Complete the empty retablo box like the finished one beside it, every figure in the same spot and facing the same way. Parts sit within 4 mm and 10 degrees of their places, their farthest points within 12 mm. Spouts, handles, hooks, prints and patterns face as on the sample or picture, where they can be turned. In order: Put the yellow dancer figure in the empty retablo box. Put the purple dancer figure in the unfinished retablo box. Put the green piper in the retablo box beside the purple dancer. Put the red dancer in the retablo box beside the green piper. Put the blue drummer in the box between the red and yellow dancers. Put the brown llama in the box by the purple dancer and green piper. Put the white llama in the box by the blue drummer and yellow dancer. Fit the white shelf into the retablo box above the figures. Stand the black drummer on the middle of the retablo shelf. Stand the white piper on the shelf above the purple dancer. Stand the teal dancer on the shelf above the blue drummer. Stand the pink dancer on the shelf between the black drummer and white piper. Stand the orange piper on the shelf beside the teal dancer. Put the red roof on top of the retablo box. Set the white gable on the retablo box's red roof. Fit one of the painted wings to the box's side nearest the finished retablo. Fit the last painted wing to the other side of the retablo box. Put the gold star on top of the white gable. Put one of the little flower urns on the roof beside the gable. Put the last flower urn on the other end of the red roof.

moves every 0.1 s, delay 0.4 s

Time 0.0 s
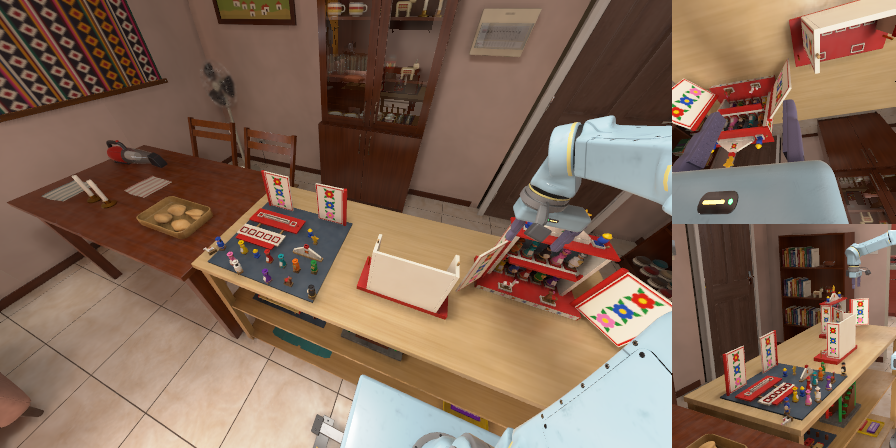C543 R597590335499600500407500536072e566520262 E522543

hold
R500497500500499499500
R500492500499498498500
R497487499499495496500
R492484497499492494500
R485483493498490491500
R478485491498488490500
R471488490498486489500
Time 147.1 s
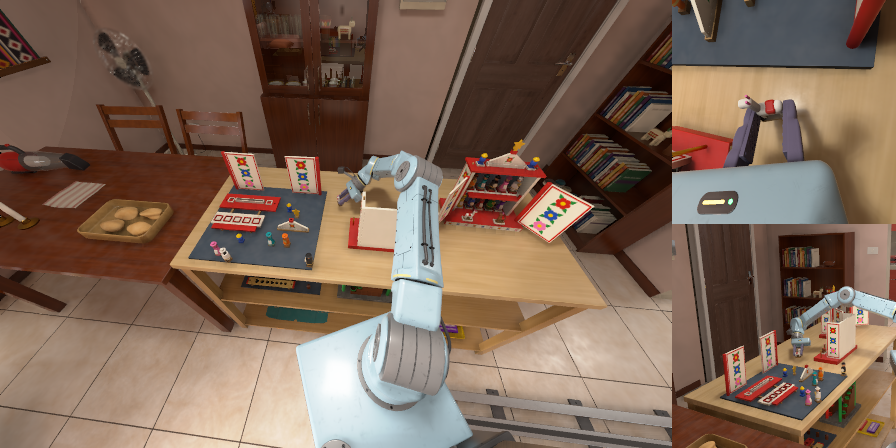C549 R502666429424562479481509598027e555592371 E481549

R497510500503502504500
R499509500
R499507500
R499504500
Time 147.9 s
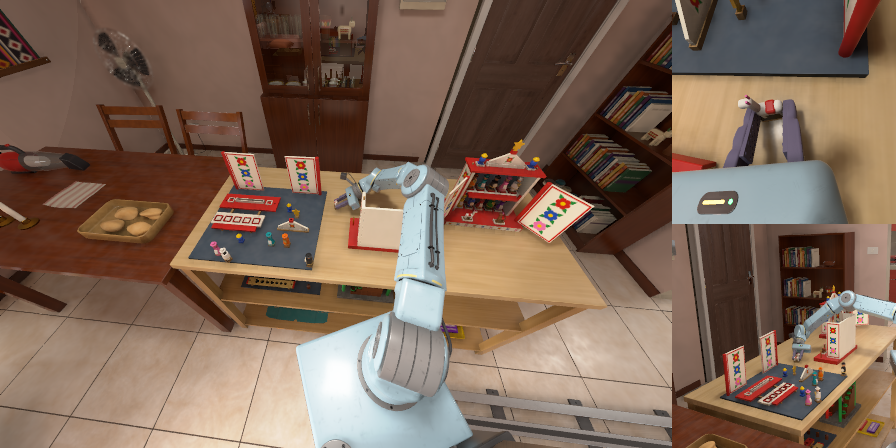C549 R499671430415551487485500599027e562600371 E481549

hold
R500503500500499500500
R499505500
R499506501500499500500
R499504501500499500500
R500504500
R500504500500500500500
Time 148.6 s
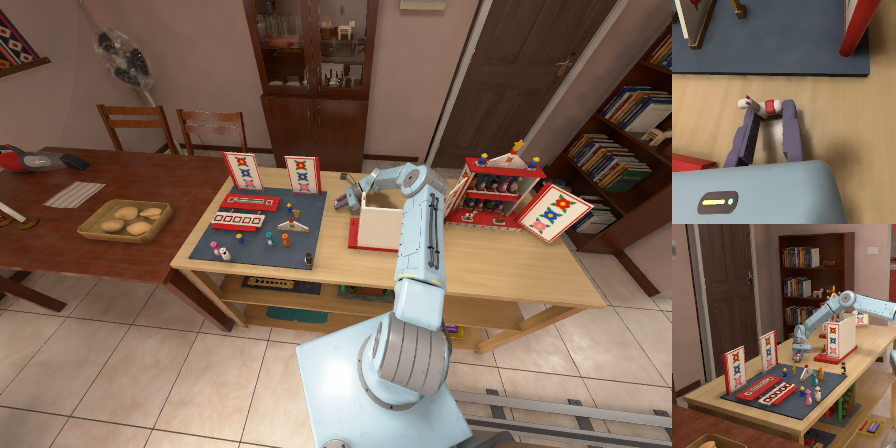C549 R499672430415551486484500599027e562600372 E481549

hold
hold
R500502500500500499510
R500501500500500499507
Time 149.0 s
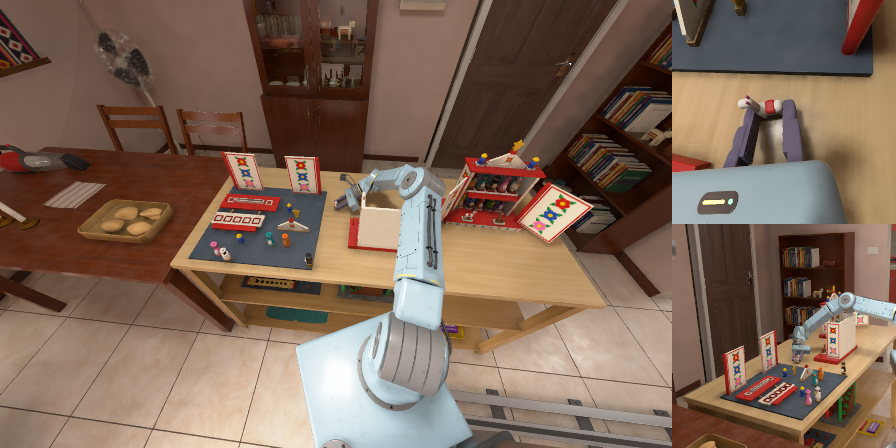C549 R498673430415550485483500599027e561602372 E481549

R501495501
R504489502
R510482503
R513478503
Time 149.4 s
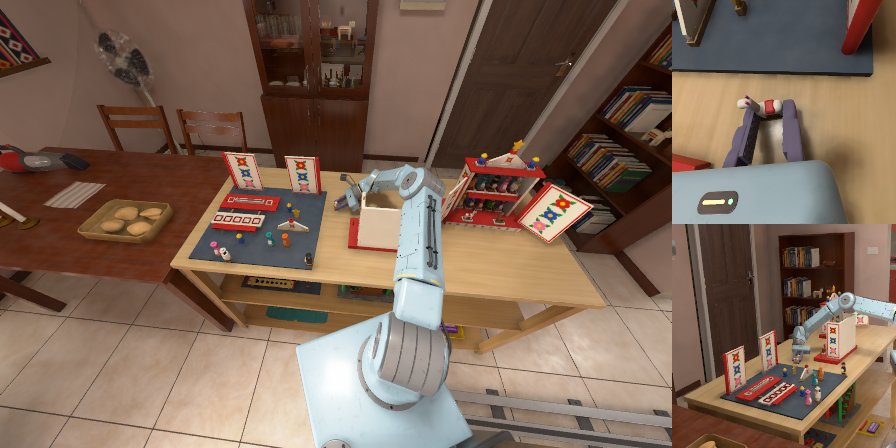C549 R498673430415550485483500599030e561603372 E481549

R511480502
R507487501
R504493501
hold
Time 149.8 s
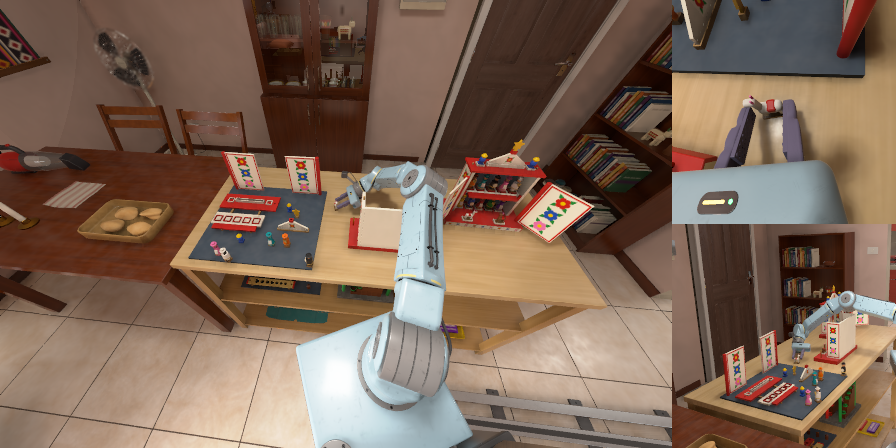C549 R500669431415550485483500599034e562599371 E481549

hold
R500500502501498499500
R500500504502496498500
R500499506504494497500
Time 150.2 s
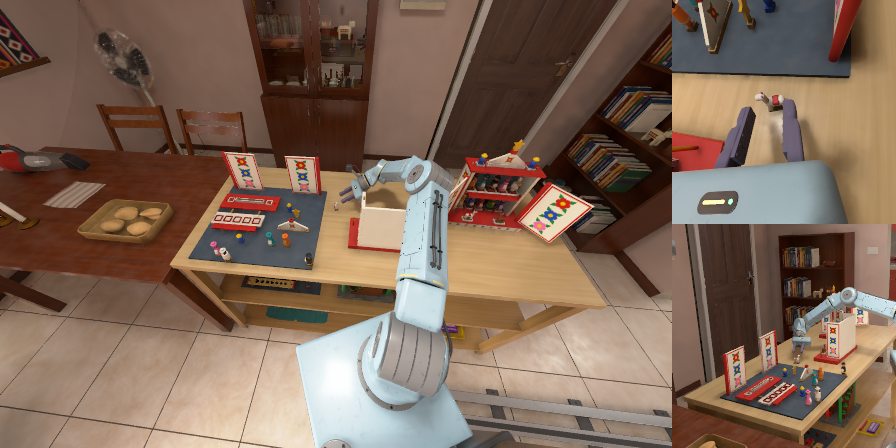C549 R504662432415550485483500599034e563595370 E481549

R500499507506492496500
R499498505507489495500
R498499502509486494500
R497500500509486493500
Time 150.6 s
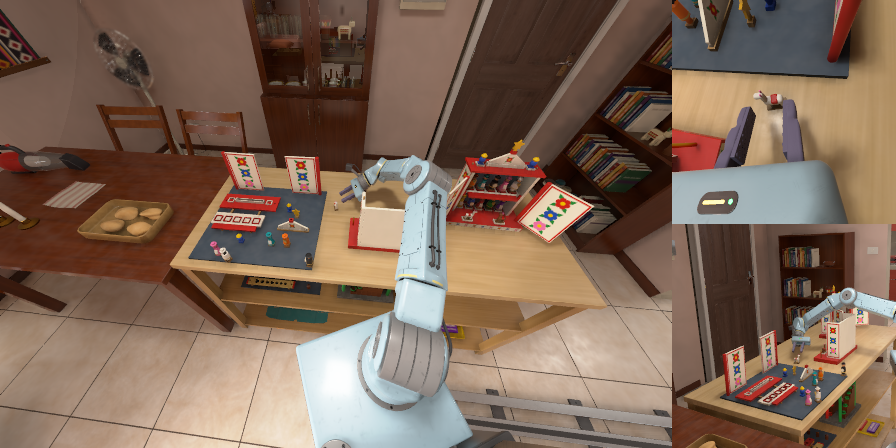C549 R504662432416552483480499598034e562596371 E481549

R496500498509486493494
R496499497509486493500
R497499496510486493500
R496499496510485493500
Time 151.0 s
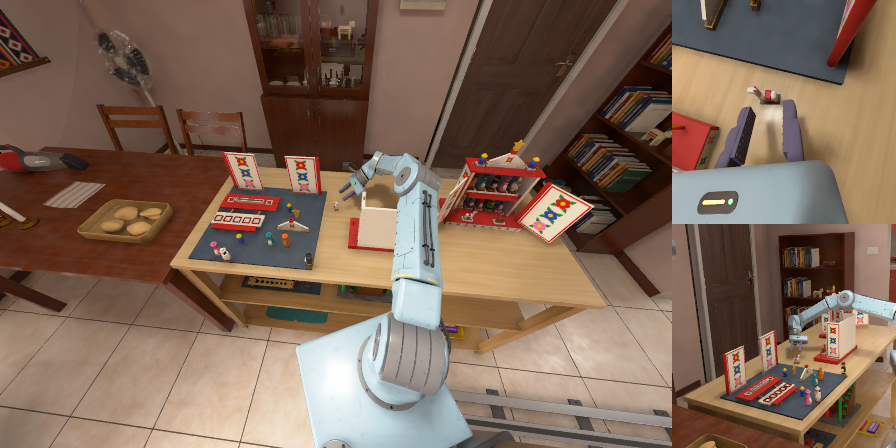C549 R504662435423560477464490593034e556598373 E481549

R496500496509486493500
R497500497509486493500
R497499497509486493500
R497500496509486493500
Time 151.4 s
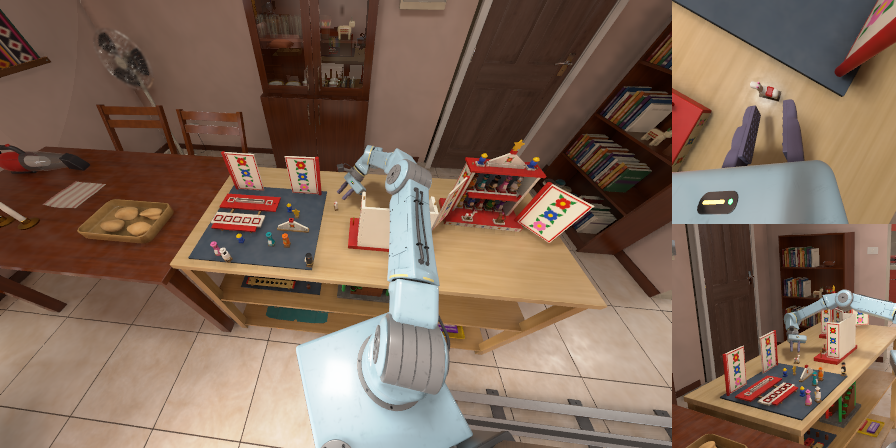C549 R502662433436571471444482581028e550596373 E481549

R496500496509486493500
R497499497509486493500
R496499497509485493500e492488496
R497499497510485493500
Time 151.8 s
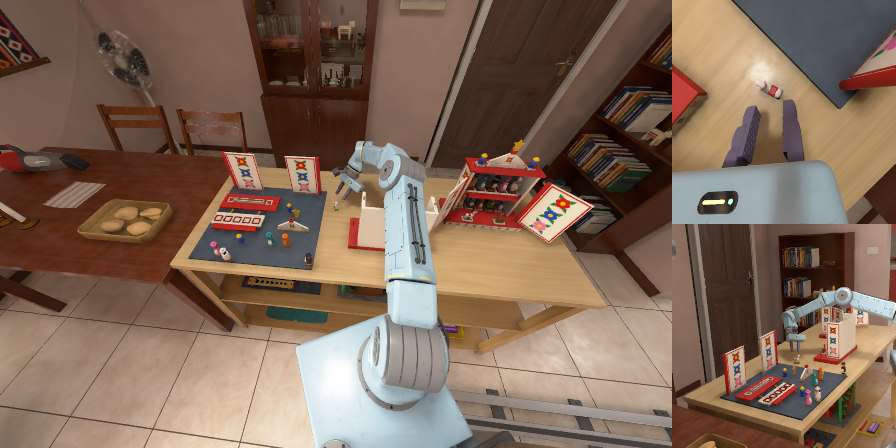C549 R501661432451581469426479563028e544592373 E481549

R497499497509486493500
R496499497509486493500
R496499497509486493500
R497498497510486493500
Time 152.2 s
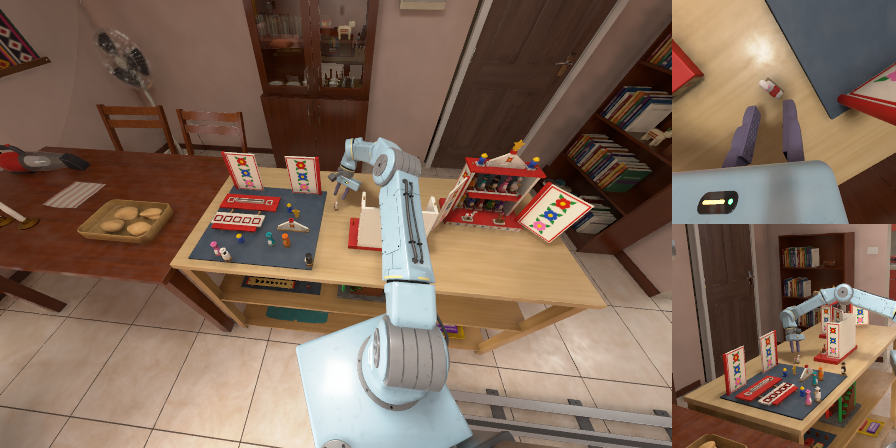C549 R499661430466590472411479542028e540586371 E481549

R496499497509486493500
R496499495509486493500
R496500493509486494500
R496501491508488495500
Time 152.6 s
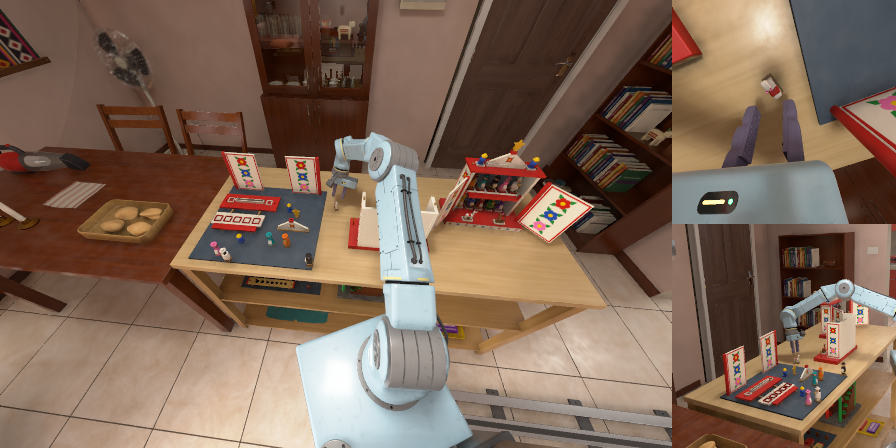C549 R498661429481596480403484518028e536580369 E481549

R497502492507490495500
R498502493505493496500
R499501495502496498500
hold
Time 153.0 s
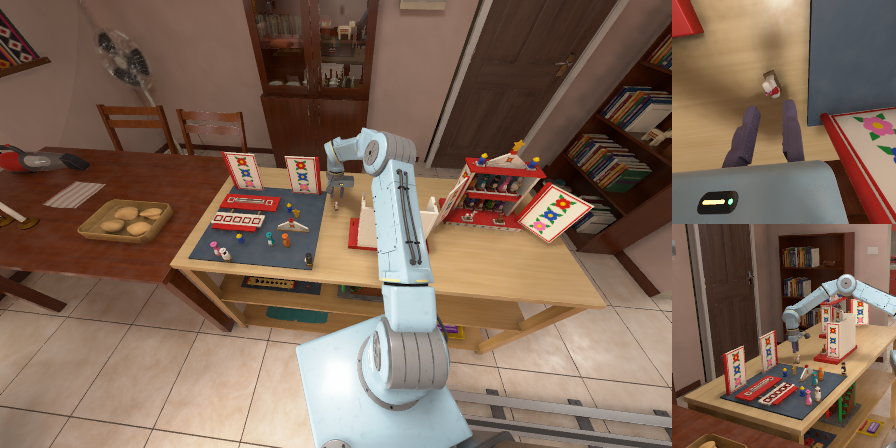C549 R496661426493599492400493495028e532572366 E481549

R500500499501500500500
hold
hold
hold
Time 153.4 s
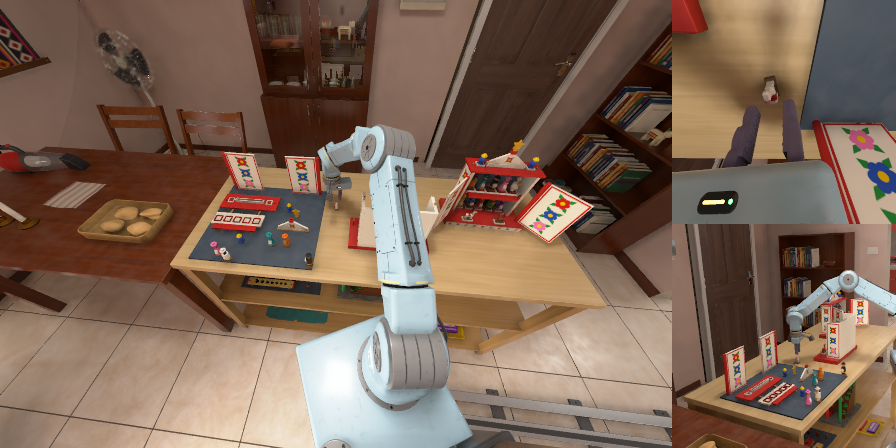C549 R495662423499600499401499484028e530568363 E481549

hold
hold
R501504503
R503509505
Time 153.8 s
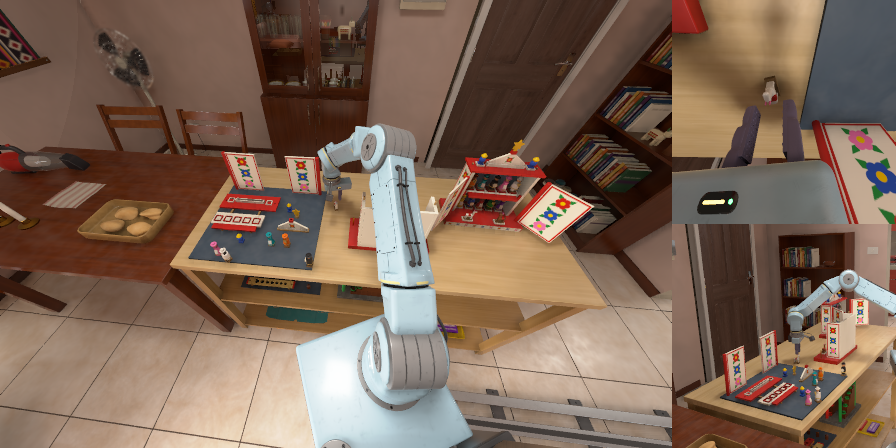C549 R495662423499600499401499483028e530567363 E481549

R504516508
R505521509
R504521507501500501500
R503517503
R502511501
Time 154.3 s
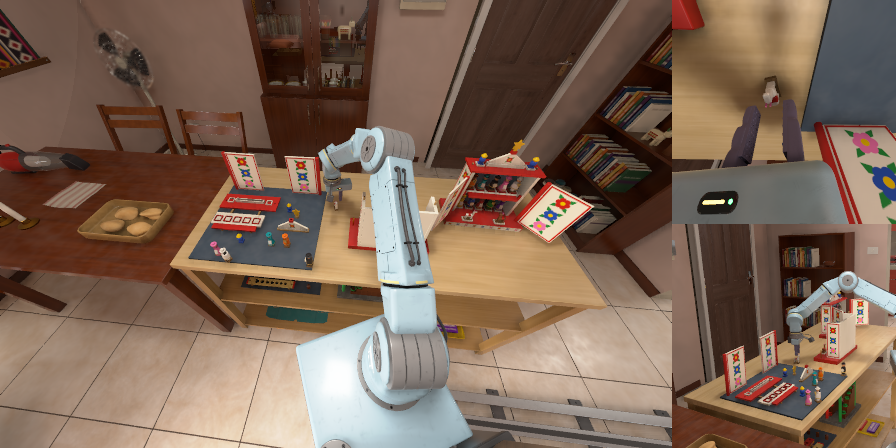C549 R496664425499600499401499484028e530569364 E481549

R502508500
R501504500
R501501500
hold
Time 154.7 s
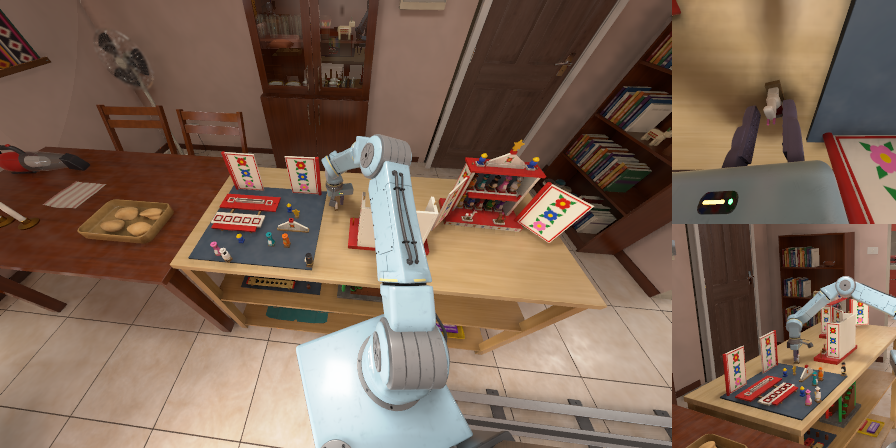C549 R498673427498600500401498484028e530575367 E481549

R500500500500500500472
hold
hold
hold
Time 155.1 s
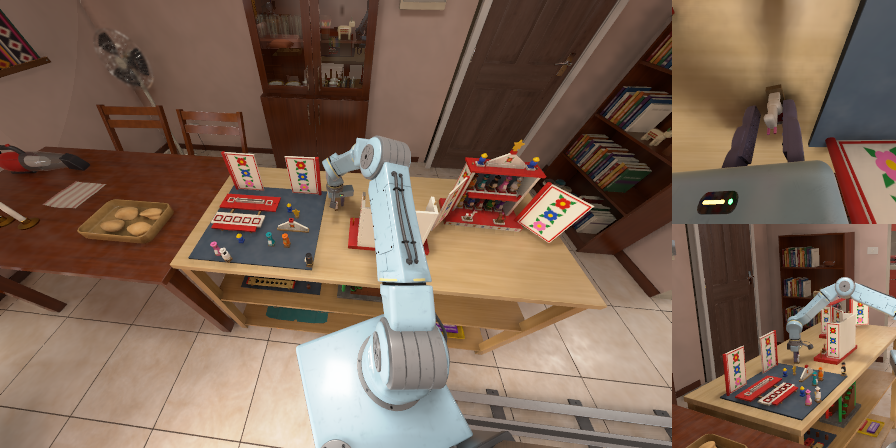C549 R498674427498600500401498484028e530576368 E481549

hold
hold
R500499500
R500497500
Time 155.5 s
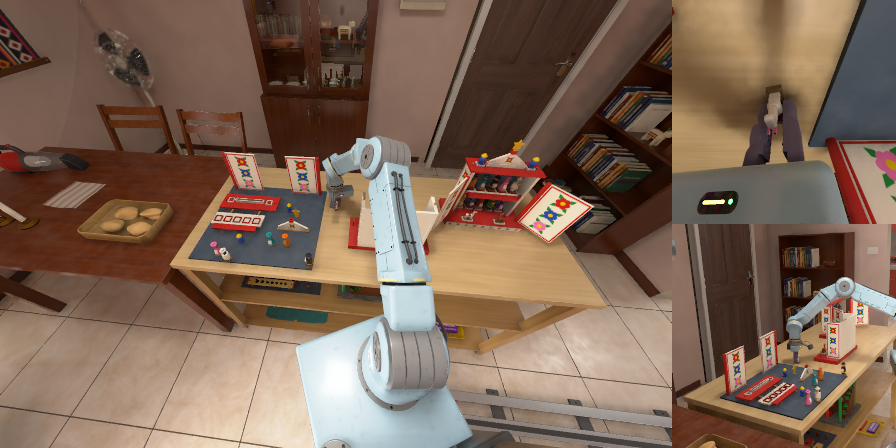C549 R498674427498600500401498484012e530576368 E481549

R500494500
R500490500
R500487500
R500489500
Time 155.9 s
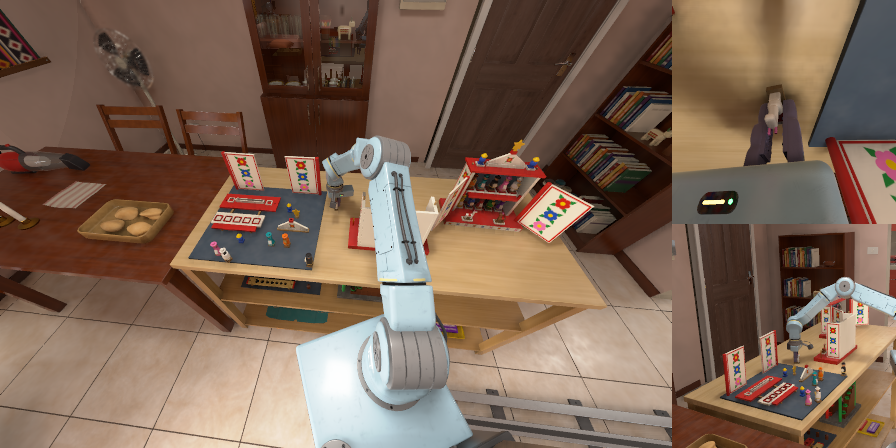C549 R498674427498600500401498484012e530576368 E481549

R500492500
R500496500
hold
R500500500
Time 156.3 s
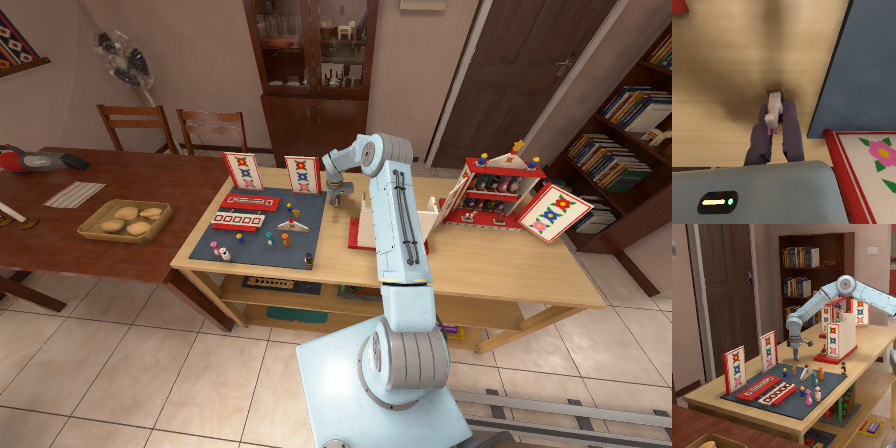C549 R498669427498600500401498484012e531574367 E481549

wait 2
R502498500500502500500
R505495500500504499500e505498499
R509491500500508499500e507495498
R512488499500511500500e506490495
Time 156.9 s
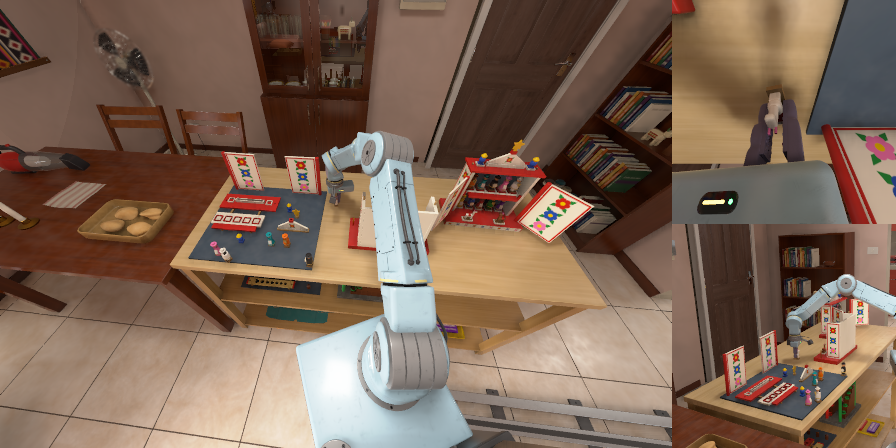C549 R498668427498600500401498484012e531573366 E481549

R516485498500514500500
R519482497500516500500
R521481496499517500500
R522481495499518500500
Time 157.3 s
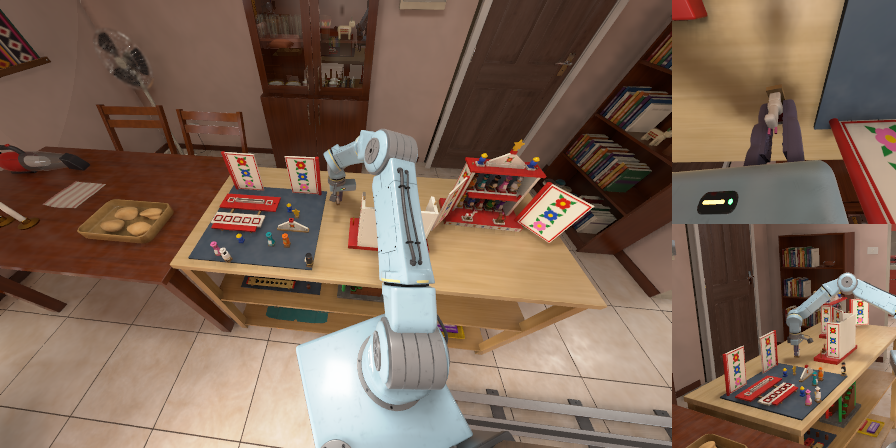C549 R501665427499600500400499493012e532571365 E481549

R522482494500518500500
R522482492500518500500
R522485491500518500500
R522488491500518499500
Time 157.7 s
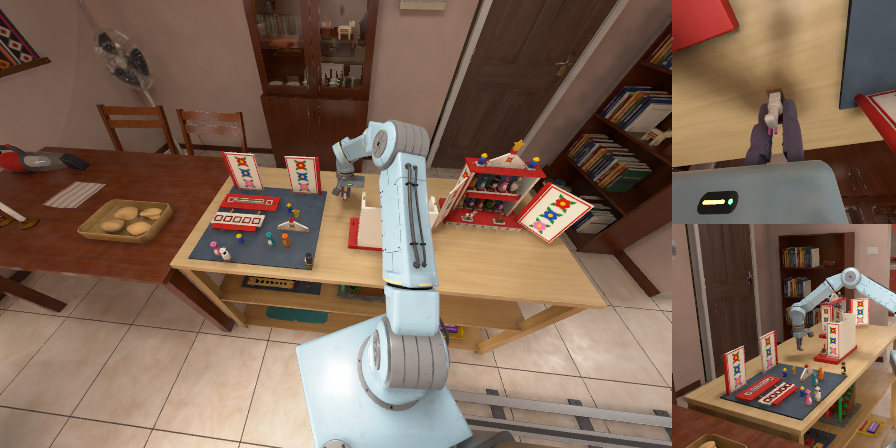C549 R509657426499600500402499517012e536564362 E481549

R522491491500518500500
R523494491500517500500
R524498492499517500500
R523501491499518500500
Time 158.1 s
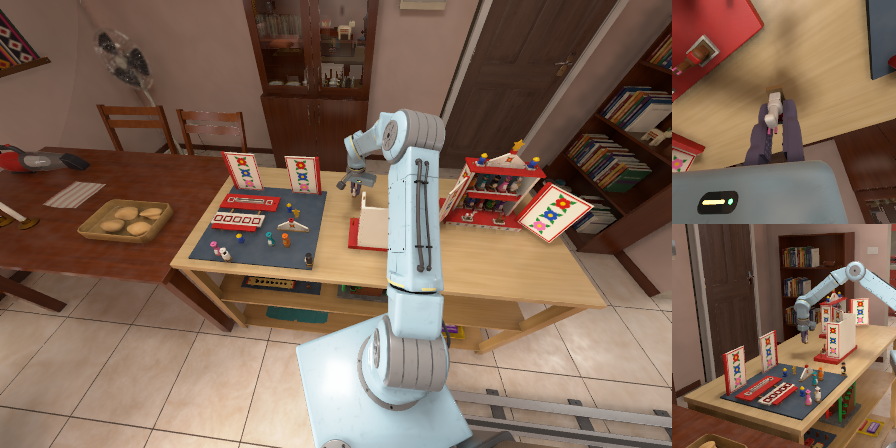C549 R519650422500600500410500544012e539557356 E481549

R523503491500518500500
R524503491500518500500
R523505491500518500500
R523506491500518500500
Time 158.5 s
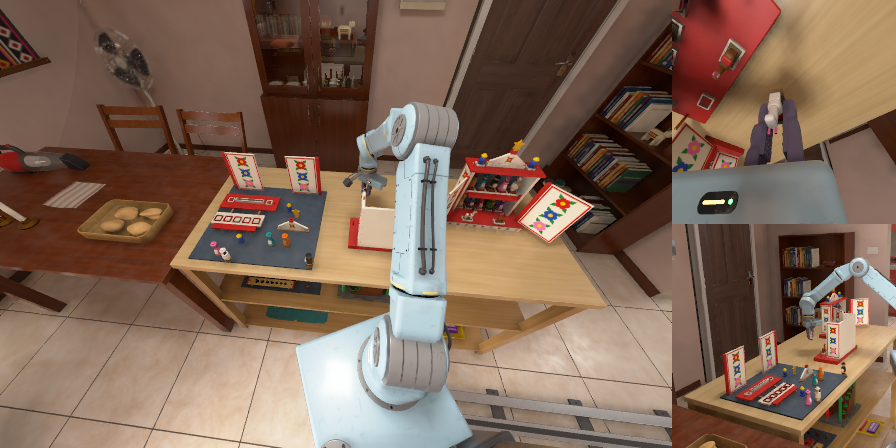C549 R529648419500600500425500567012e542552352 E481549

R522507491500517500500e511498497
R524508491500517500500
R524509491500518500500
R524509490500518500500
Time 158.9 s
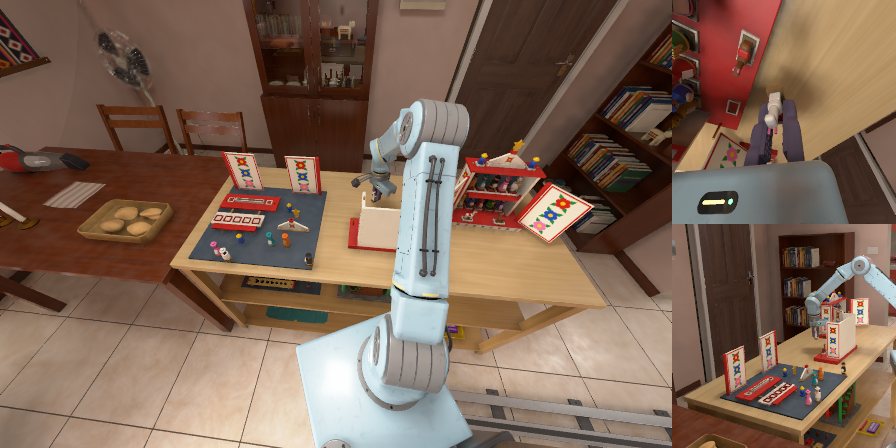C549 R540650415500600500447500585012e545550350 E481549

R524509490500518500500
R523509490500517500500
R520509489500516500500
R516508488500515500500
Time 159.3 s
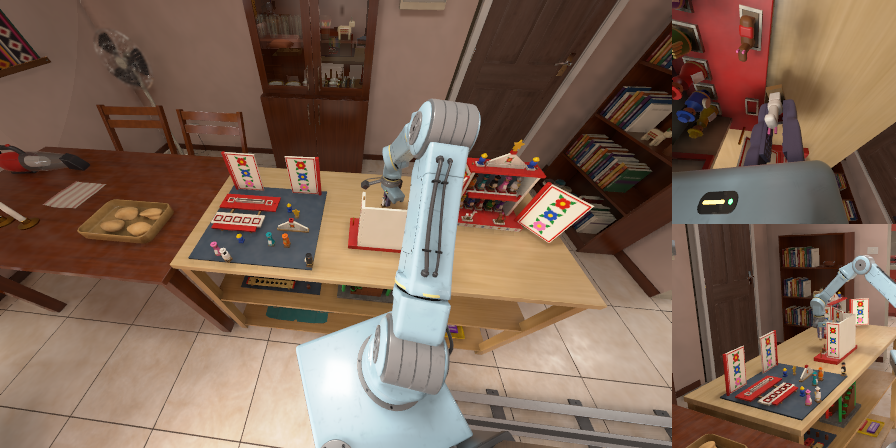C549 R550654411500600500472500596012e549549349 E481549

R510507487499512500500
R506507487499509500500
R510509487500506500500
R514510489
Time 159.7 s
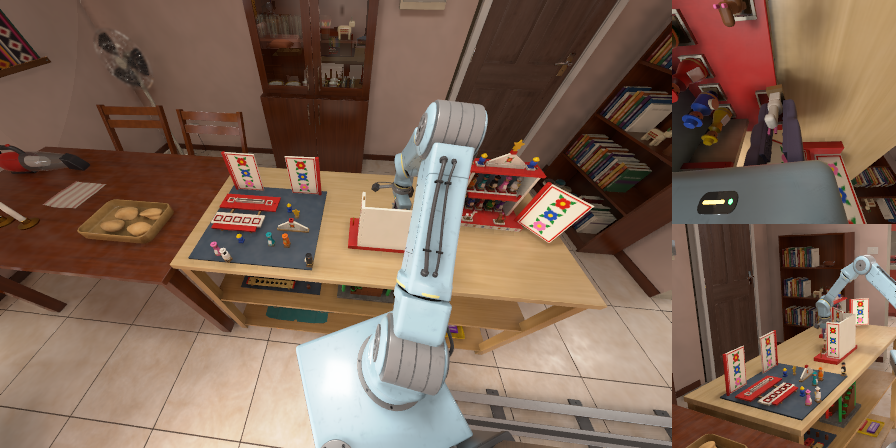C549 R560658406500600500497500600012e552549348 E481549

R514509492500501500500
R510507495
R505503498
R502501499
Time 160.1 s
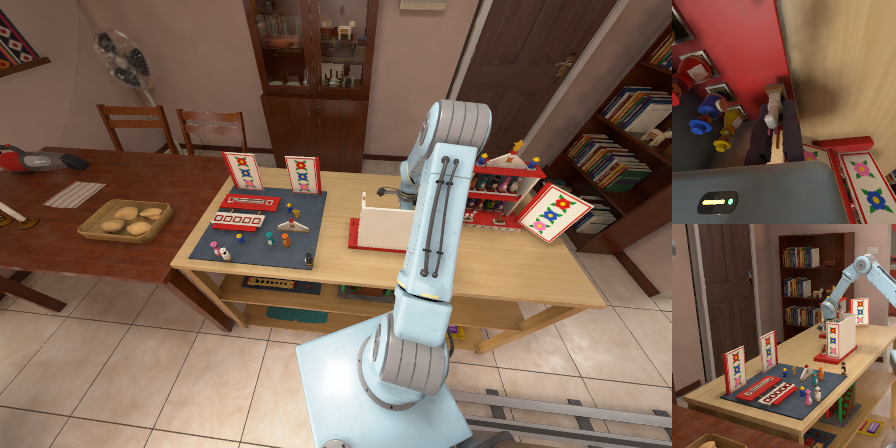C549 R564661401500600499510501600012e554549348 E481549

hold
hold
hold
hold
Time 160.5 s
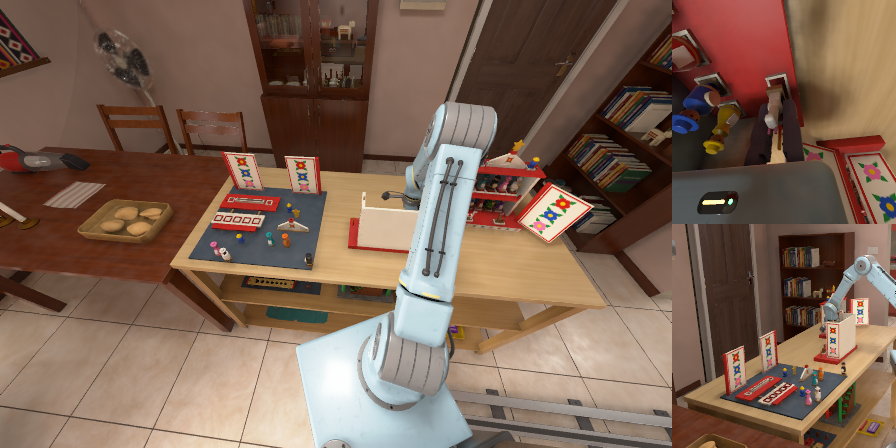C549 R568664399500600499510501599012e557550348 E481549

hold
R500502501
R501505502
R501508501501501500500
R500509500
R500509500
R500508500
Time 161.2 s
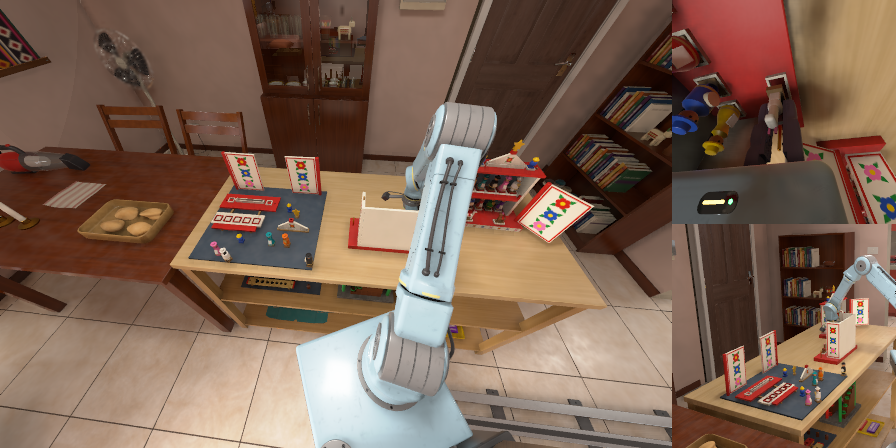C549 R568664399500600499510501599012e557550348 E481549

R500505500
hold
hold
R500501500500500501510
